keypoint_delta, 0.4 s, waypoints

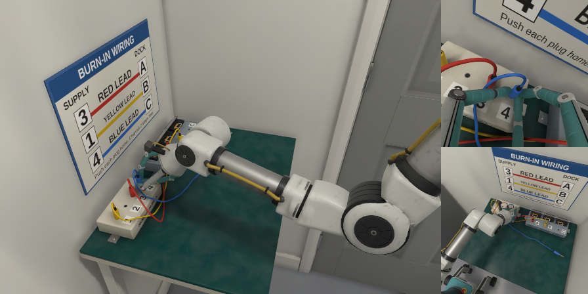R -223 618 652, -68 70 23, 34 2 94, 7, tips 0 -12 198, 6 8 197, -2 8 196. Base. Camera 669, 0 60 80, 100 0 0

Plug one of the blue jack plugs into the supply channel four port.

R499498501504502505499502492t500509497i493492496m503493498 B500500500
